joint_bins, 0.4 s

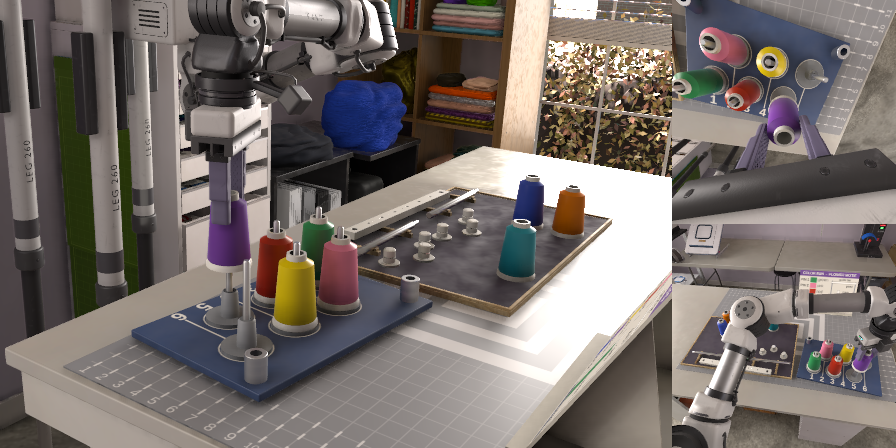R joints 0 112 86 83 69 96 69, 637 -388 157, 1 0 -100, 44 -90 1, 42. Torso joints 638. Base. Camera 1244 -1022 436, -55 77 -32, 81 59 4

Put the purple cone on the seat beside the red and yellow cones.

125 116 138 141 139 113 123 74 128 128 128 128
